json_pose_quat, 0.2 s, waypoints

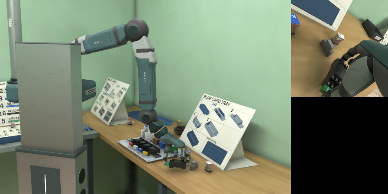R 49 -504 41, -4 -7 -100, 0 -100 7, 53, tips 15 0 125, 16 92 126, 6 44 67. Base. Camera -1149 -654 556, 95 23 -19, 24 -97 2
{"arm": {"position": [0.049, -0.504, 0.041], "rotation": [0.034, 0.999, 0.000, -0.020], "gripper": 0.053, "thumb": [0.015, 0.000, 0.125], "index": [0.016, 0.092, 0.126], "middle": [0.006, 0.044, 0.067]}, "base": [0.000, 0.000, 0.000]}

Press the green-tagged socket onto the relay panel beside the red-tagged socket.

{"arm": {"position": [0.050, -0.465, 0.072], "rotation": [0.034, 0.999, -0.001, -0.021], "gripper": 0.039, "thumb": [0.016, 0.023, 0.124], "index": [0.016, 0.068, 0.124], "middle": [0.006, 0.044, 0.064]}}
